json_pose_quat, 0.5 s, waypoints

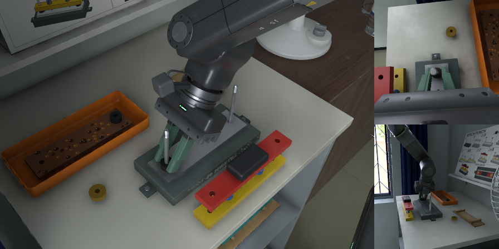R 505 137 48, 13 49 -86, 97 -26 0, 21. Camera 273 478 576, 34 -59 -73, -85 -53 3
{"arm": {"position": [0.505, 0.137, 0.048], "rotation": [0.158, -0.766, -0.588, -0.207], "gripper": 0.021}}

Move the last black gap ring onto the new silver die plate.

{"arm": {"position": [0.505, 0.138, 0.059], "rotation": [0.157, -0.766, -0.588, -0.207], "gripper": 0.038}}
